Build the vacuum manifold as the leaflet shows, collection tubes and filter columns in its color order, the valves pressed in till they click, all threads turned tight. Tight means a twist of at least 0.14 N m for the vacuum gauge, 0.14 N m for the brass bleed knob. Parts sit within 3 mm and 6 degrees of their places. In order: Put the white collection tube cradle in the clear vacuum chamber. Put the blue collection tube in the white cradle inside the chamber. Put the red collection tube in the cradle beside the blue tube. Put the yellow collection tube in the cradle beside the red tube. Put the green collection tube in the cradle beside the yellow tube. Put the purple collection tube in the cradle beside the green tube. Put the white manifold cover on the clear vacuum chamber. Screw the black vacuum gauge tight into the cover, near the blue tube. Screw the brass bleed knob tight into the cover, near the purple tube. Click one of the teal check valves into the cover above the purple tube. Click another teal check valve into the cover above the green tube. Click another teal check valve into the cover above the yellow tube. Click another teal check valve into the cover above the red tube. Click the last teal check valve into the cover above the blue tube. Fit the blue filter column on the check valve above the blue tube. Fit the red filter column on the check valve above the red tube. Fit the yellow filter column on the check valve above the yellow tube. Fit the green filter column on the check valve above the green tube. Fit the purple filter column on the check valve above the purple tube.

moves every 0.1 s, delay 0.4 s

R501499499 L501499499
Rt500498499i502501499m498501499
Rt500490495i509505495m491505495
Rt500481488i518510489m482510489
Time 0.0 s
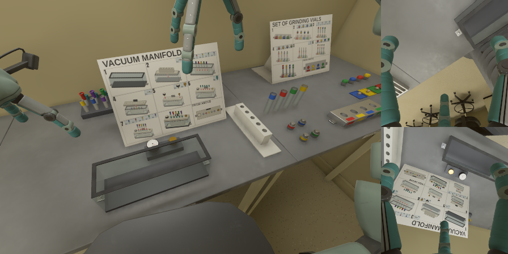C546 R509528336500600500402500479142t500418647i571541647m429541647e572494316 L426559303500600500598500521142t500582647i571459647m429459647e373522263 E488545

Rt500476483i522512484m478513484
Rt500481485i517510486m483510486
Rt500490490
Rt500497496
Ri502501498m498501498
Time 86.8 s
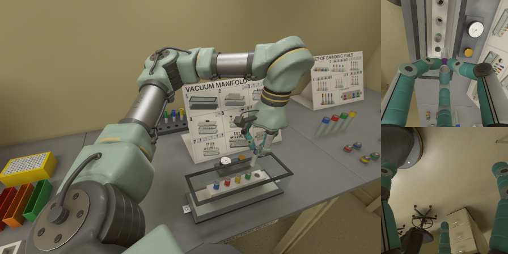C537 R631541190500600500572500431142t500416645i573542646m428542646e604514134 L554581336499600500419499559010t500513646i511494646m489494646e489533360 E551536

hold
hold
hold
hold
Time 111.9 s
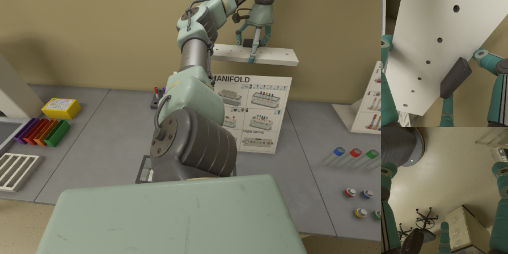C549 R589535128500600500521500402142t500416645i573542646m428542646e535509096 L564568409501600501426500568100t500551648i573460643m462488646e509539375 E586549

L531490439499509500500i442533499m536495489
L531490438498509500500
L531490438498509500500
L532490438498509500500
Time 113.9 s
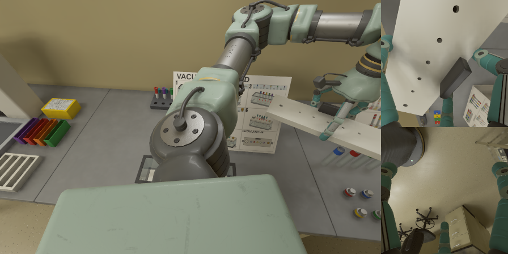C549 R588535129500600500521500402142t500416645i573542646m428542646e534509097 L603584334500600500458500591100t500551648i572460643m462488646e542536367 E586549

hold
L498497500
L497497501
Lt501486499m537492489
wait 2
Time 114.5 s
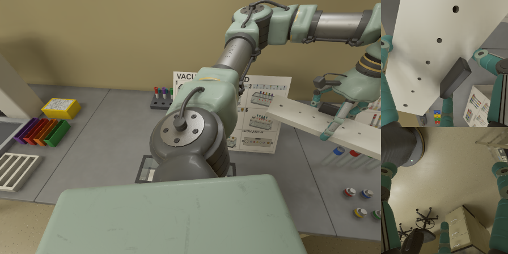C549 R589535129500600500521500402142t500416645i573542646m428542646e534509097 L604584334500600500458500591100t500551648i572459643m462488646e542536367 E586549

hold
B495496507
B486490518
Lt501486498i440532498 B475482531
B465475542
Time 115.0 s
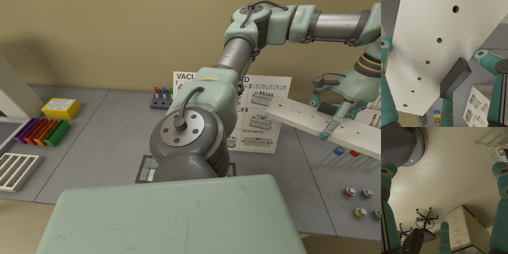C549 R589535129500600500521500402142t500416645i573542646m428542646e534509097 L603584335500600500458500591100t500551648i572459643m462488646e541536367 E586549

B457469553
B451465560
B448461565
B446459568
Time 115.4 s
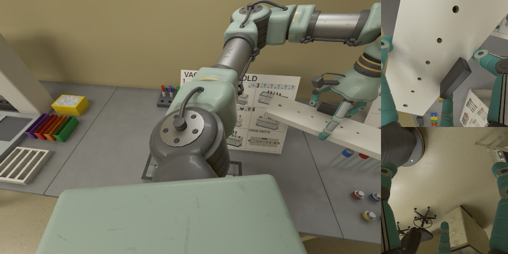C549 R588535128500600499521499402142t500416645i573542646m428542646e531509095 L602585334499600500458500591100t500551648i572459643m462488646e538536366 E585549

B447460568
B450462564
B454466558
B460471549
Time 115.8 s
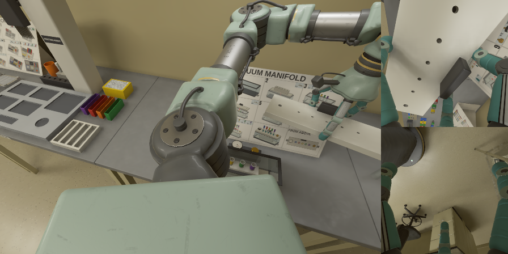C549 R588535128501600500521500402142t500416645i573542646m428542646e534509096 L603583334501600500458500591100t500551648i572459643m462488646e542536367 E586549

B469478539
B479485527
B489492514
hold
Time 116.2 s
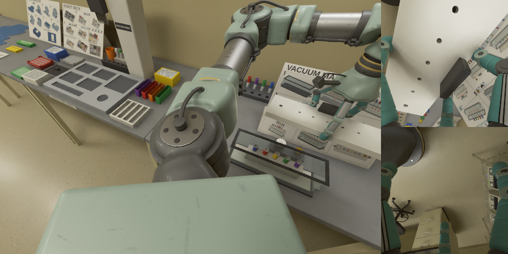C549 R589535129501600500521500402142t500416645i573542645m428542646e536509097 L604583335500600500458500591100t500551648i572459643m462488646e539536367 E586549

Lt501487498i439532498m537493489
hold
hold
hold
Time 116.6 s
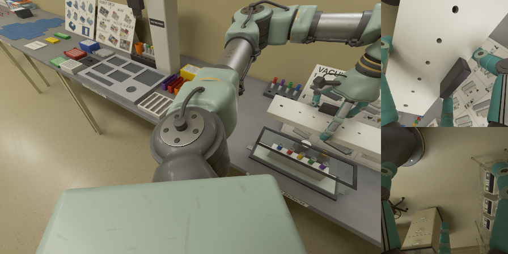C549 R590535129501600500521500402142t500416645i573542646m428542646e537509098 L604583335501600500458500591100t500551648i572459643m462488646e544536368 E586549

hold
hold
hold
hold
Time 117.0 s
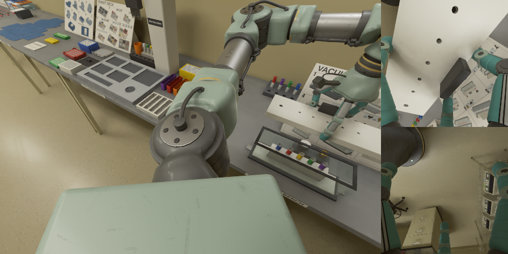C549 R589535129500600500521500402142t500416645i573542646m428542646e533509096 L603584334500600500458500591100t500551648i571458643m462488646e541536367 E586549

hold
hold
hold
E489499
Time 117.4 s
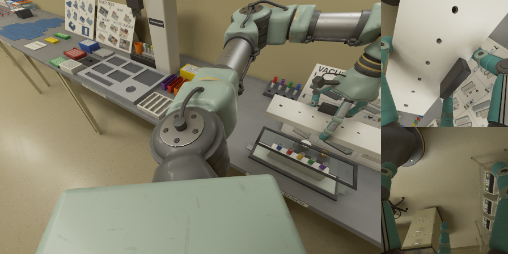C549 R589535129501600500521500402142t500416645i573542646m428542646e535509097 L603584335500600500458500591100t500551648i571458643m462488646e542536367 E586549

E464496
E430491
E397486
E375483
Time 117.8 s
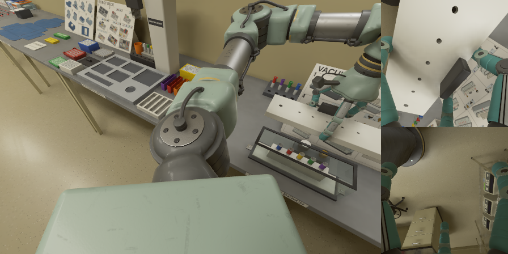C549 R588535129500600500521500402142t500416645i573542646m428542646e534509097 L603584334500600500458500591100t500551648i571458643m462488646e541536367 E586549

E366482
Lt501487499m536493489 E375484
E398487
E433492
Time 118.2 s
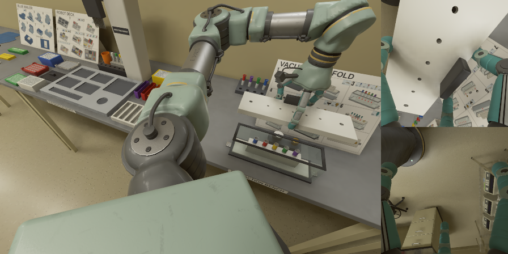C548 R609536150500600500543500410142t500416645i573542646m428542646e563509106 L577584354500600500439500579100t500551648i571458643m462488646e510537372 E573547

hold
hold
hold
Lt501487499
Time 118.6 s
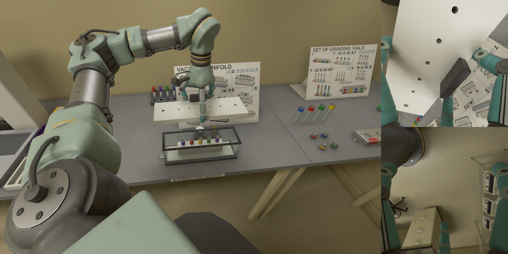C544 R635537213501600500583500443142t500416645i573542646m428542646e618511152 L505586373500600500407500537100t500551648i571458643m462488646e438538354 E542543

Lt501487499
Lt501487499i439533498
Lt501487499
L500505495t501487498
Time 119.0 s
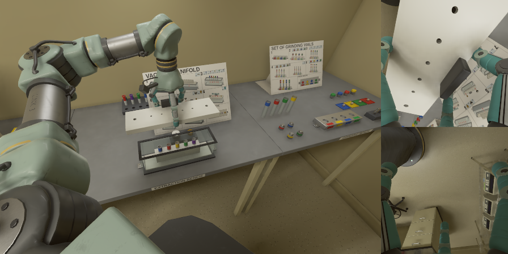C543 R636537229500600500589500454142t500416645i573542646m428542646e626511166 L487586371500600500403500526100t500551648i571458643m462488646e423538345 E535542

L500516490t501487498
L499530483t501487498
L499540478t501487499m536493490
L499547475t501487499
L499548474t501487499
L499541477t501487498
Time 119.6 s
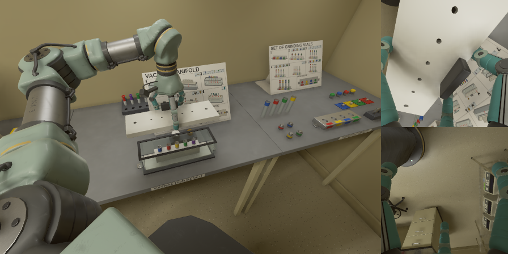C543 R636538229500600500589500454142t500416645i573542646m428542646e626511166 L487590370500600500403500526100t500551648i571458643m462488646e422540345 E535542

L500531482t501487498i439534497
L500518489t501487498
L500507494499501500500t501487499
Lt501487499
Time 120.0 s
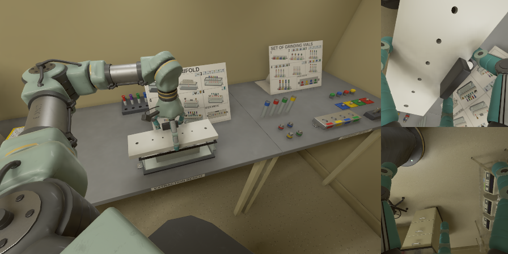C543 R636537229500600500589500454142t500416645i573542646m428542646e626511166 L487607362500600500403500526100t500551648i571458643m461488646e419548344 E535542

Lt501487499
Lt501487498
Lt501487498
Lt501487498
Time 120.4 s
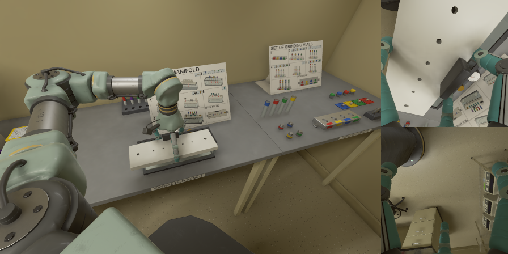C543 R636537229500600500589500454142t500416645i573542646m428542646e626511167 L487615358500600500403500526100t500551648i571458643m461488646e418552343 E535542

Lt501487499
Lt501487499
Lt501487499
Lt501487498
Lt501487498m535493490
L500497504t501487498
L501498511500500500500t501487498
L503500517501500500500t501487498
L504500520t501487498
L503500520501500500500t501487499
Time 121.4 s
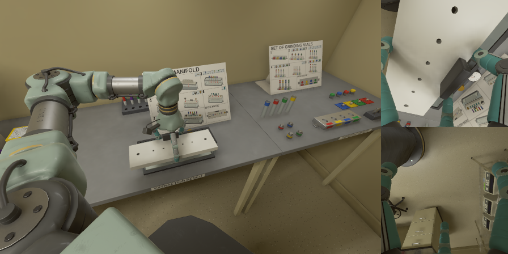C543 R636537229500600500589500454142t500416645i573542646m428542646e626511167 L487615358500600500404500527100t500551648i571458643m461488646e418552343 E535542

L503500520501500500500t501487499
L503500519t502487499i438535497
L503500517501500500500t502487498
L502498512t502487498
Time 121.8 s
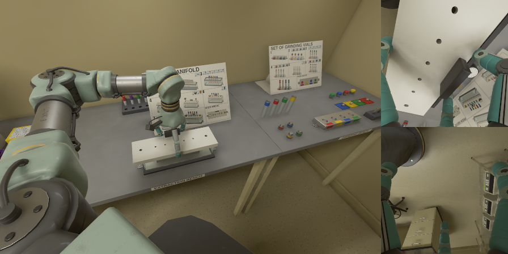C543 R636537229500600500589500454142t500416645i573542645m428542646e626511167 L488616364499600501404499527100t500551648i571458643m461488646e420552344 E535542

Lt502487498
Lt502487498
Lt502487499
Lt502487499
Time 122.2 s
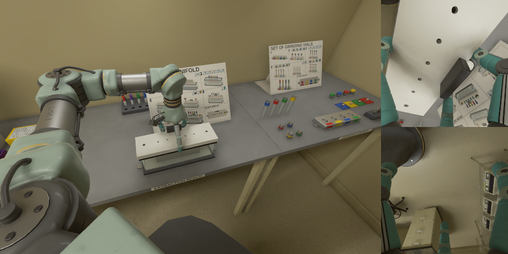C543 R636537229500600500589500454142t500416645i573542646m428542646e626511166 L489617371499600502404499526100t500551648i571458643m461488646e423552346 E535542

L499497499t502487499
Lt502487498
Lt502487498
Lt502487498
Lt502487498
Lt502487499
Lt502487499
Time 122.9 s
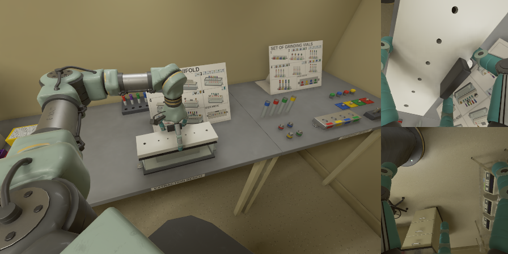C543 R636537229500600500589500454142t500416645i573542646m428542646e626511166 L490617373499600503404499526100t500551648i571458643m461488646e424553346 E535542

L499497498499500501500t502487499
L499498498t502487498
L500499499t502487498m534492490
L500501499t502487499
L500502499t502487499
L499503498t502487499
L499502499t502487499
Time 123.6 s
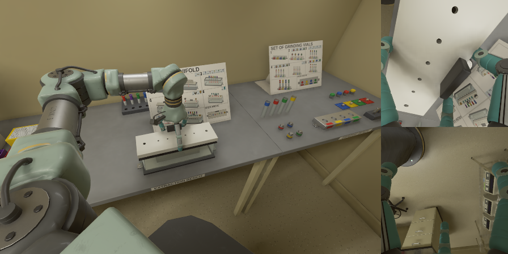C543 R636537229500600500589500454142t500416645i573542646m428542646e626511166 L489617372498600502404498526100t500551648i571458643m461488646e424553346 E535542

L499503499t502487498
L500501499t502487498
Lt502487498
Lt502487499m534492491
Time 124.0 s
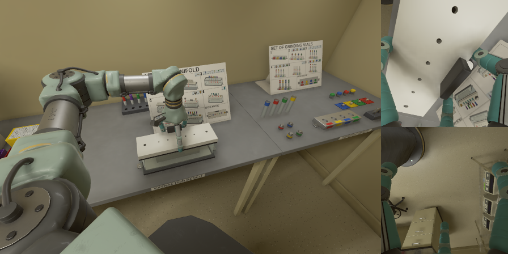C543 R636537229500600500589500454142t500416645i573542646m428542646e626511167 L489619372498600502404498526100t500551648i571458643m461488646e425553346 E535542

Lt502487499
Lt502487499
Lt502487498
Lt502487498
Lt502487498
Lt502487499
Lt502487499
Lt502487499
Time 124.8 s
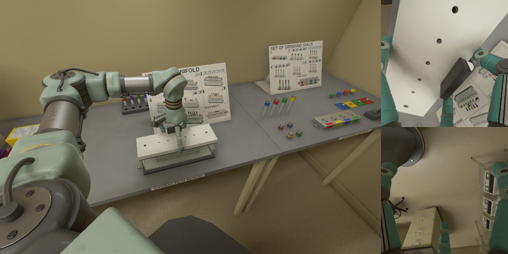C543 R636538229500600500589500454142t500416645i573542646m428542646e626511167 L490620373498600502404498526100t500551648i571459643m461488646e425554347 E535542

L500498499t502487499
Lt502487499
L499499500t502487499
Lt502487499
Lt502487499
Lt502487499
Lt502487499
Lt502487499i437535497
Lt502487498m533492491
Lt502487498
Lt502487498
Lt502487499
Lt502487499
Lt502487499
Lt502487499
Lt502487498
L499498500t502487498
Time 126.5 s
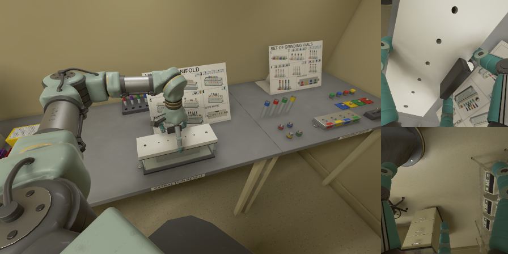C543 R636538229500600500589500454142t500416645i573542646m428542646e626511167 L489620373498600502404498526100t500551648i571458643m461487646e425554347 E535542

Lt502487498
L499499500t502487499
Lt502487499
Lt502487499
Lt502487498
Lt502487498
Lt502487498
Lt502487499
Lt502487499
Lt502487499
Lt502487498
Lt502487498
Lt502487498
Lt502487499
Lt502487499
L498498500t502487499
Lt502487498
L497499500t502487498
Lt502487498
Lt502487498
Lt502488498
L498500501500499500500t502488498
Lt502488499i438537497
Lt502487499
Lt502487499
Lt502487499i437536497
Lt502487499
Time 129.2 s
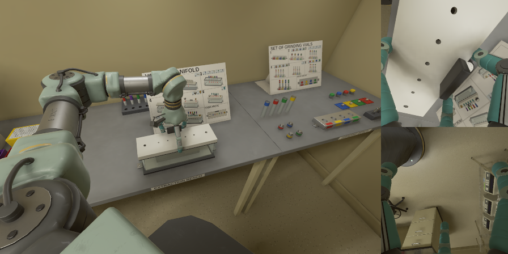C543 R636538229500600500589500454142t500416645i573542646m428542646e626511167 L489620373499600502404498527100t500550647i571457643m461487646e424554347 E535542

Lt502487498
Lt502487498
Lt502487498
L498499500t502488498
L497498501t502488499
Lt502488499
L496499501t502488499
Lt502488498
Lt502488498
Lt502488498
Lt502488498
Lt502488498
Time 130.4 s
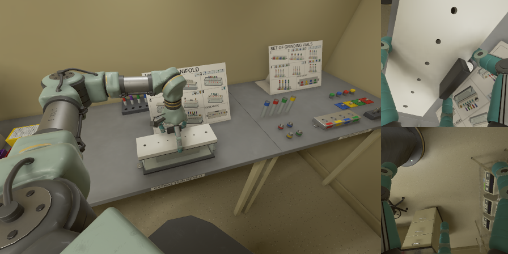C543 R636538229500600500589500454142t500416645i573542646m428542646e626511167 L489620373498600502404498526100t500550648i571457643m462487646e424554347 E535542

Lt502488498
Lt502488499
Lt502488499
Lt502488499
Lt502488498
Lt502488498
Lt502488498
Lt502488498i436537496
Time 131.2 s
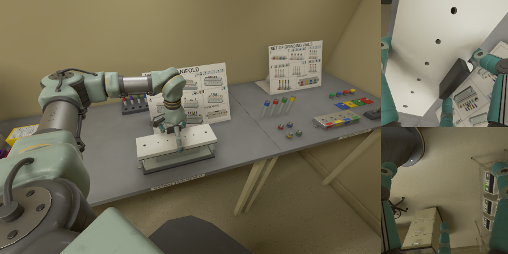C543 R636538229500600500589500454142t500416645i573542646m428542646e626511167 L489620373499600502403498526100t500550648i571457643m462486646e424554347 E535542

L497498502t502488498
Lt502488498
L496499502t502488499m533494491
Lt502488499
Lt502488499
Lt502488498
Lt502488498
Lt502488498
Lt502488498
Lt502488499
Lt502488499
Lt502488499
Lt502488498
Lt502488498
L496502502t501490499i445532501m529500493
L498501501t501496500i477514506m511501498
L499501499t500501500i500500501m499500500e504497502
L499501498t500502500i501499500m498499500
L499501498500500500500t500503500i502499500m497497500
L499500497t500504500i501499501m497497500
Lt500516499i499501502m486488500
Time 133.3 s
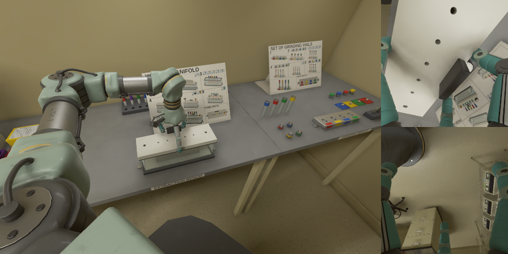C543 R636538229500600500589500454142t500416645i573542646m428542646e626511167 L488620373499600502404498526100t500549648i572457643m462487646e423554347 E535542

L500499497t500526498i496503505m469477499
L500498497t500528498i496504503m465471496
Lt500516500i496504503m479482499
L500499498t500506500i495504502m495493499
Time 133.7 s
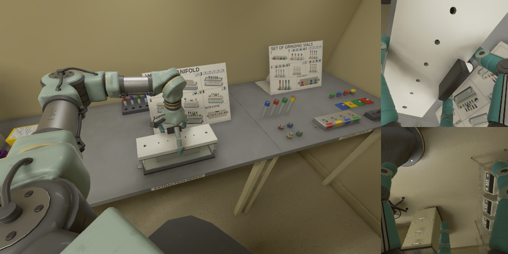C543 R636538229500600500589500454142t500416645i573542646m428542646e626511167 L489621372498600502404498526107t500553648i576454642m458485646e424553346 E535542

Lt500501500i496503502m503501502
Li496503502m504501502
L499499499i497503502
L499499498i496503502
